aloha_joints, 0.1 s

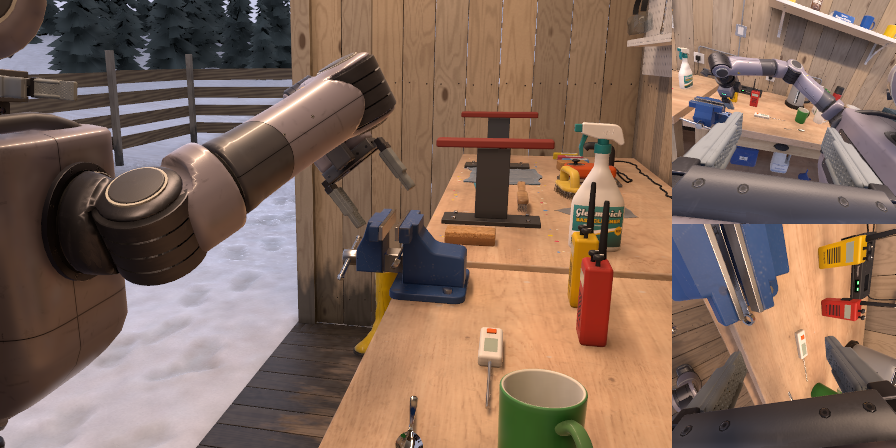R joints 117 32 -120 71 -94 110 31, 518 -388 178, -11 -63 -77, -1 -77 63, 94. L joints 57 32 -13 117 -62 71 -12, 348 88 362, -7 -100 -7, -99 6 8, 94. Torso joints 346. Camera -489 -574 396, 94 25 -24, 25 -97 -1
[0.999, 0.561, -0.229, 2.038, -1.081, 1.232, -0.206, 1.00, 2.048, 0.558, -2.097, 1.246, -1.640, 1.926, 0.534, 0.99, 0.346]

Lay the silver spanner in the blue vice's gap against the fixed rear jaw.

[1.000, 0.562, -0.229, 2.037, -1.081, 1.232, -0.206, 1.00, 2.071, 0.584, -2.065, 1.205, -1.604, 1.928, 0.470, 0.99, 0.346]
